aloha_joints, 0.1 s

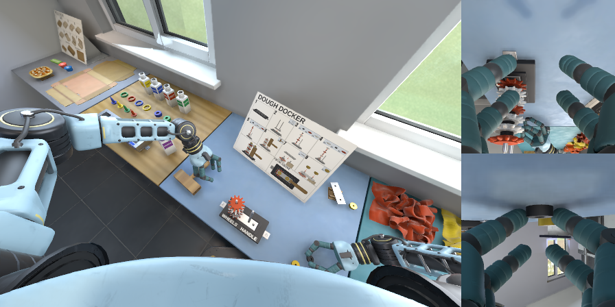R joints 35 79 -110 92 -16 51 -69, 157 -278 28, -14 85 -51, -99 -16 0, 19, tips 18 -16 131, 19 19 132, -19 15 130, -19 -14 130. L joints 83 39 -114 93 -70 54 11, 423 99 121, -21 -37 -91, 86 -50 1, 35, tips 18 25 132, 19 -26 131, -19 -26 131, -19 26 131. Torso joints 816. Base. Camera 124 4 704, 56 4 -83, 6 -100 0
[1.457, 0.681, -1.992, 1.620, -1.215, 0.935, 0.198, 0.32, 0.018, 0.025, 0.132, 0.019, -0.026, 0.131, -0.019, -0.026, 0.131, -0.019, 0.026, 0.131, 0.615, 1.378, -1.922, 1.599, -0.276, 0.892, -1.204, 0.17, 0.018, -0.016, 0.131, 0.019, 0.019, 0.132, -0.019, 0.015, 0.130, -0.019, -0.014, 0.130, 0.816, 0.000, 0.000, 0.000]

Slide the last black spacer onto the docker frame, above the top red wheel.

[1.457, 0.681, -1.992, 1.620, -1.215, 0.936, 0.199, 0.31, 0.018, 0.025, 0.132, 0.019, -0.027, 0.131, -0.019, -0.026, 0.131, -0.019, 0.026, 0.131, 0.620, 1.390, -1.921, 1.618, -0.285, 0.885, -1.197, 0.03, 0.018, -0.014, 0.131, 0.019, 0.014, 0.131, -0.019, 0.015, 0.130, -0.019, -0.014, 0.130, 0.815, 0.000, 0.000, 0.000]
